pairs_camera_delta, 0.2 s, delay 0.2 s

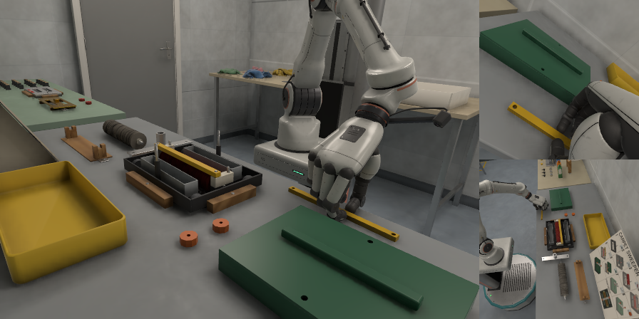R 205 114 643, -4 94 35, -77 20 -61, 1, tips 24 50 155, 26 83 157, 9 62 105, -14 57 94, -31 56 84. Camera 1145, 4 -93 -35

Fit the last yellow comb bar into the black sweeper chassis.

position x=+0 y=-2 z=+0 rotation rx=+0.1 ry=+0.0 rz=+0.0 grip=-1 thumb thumb_x=+1 thumb_y=+10 thumb_z=-5 index index_x=+2 index_y=-9 index_z=-5 middle middle_x=+0 middle_y=+0 middle_z=-8 ring ring_x=+0 ring_y=+0 ring_z=-7 little little_x=+2 little_y=+2 little_z=-6
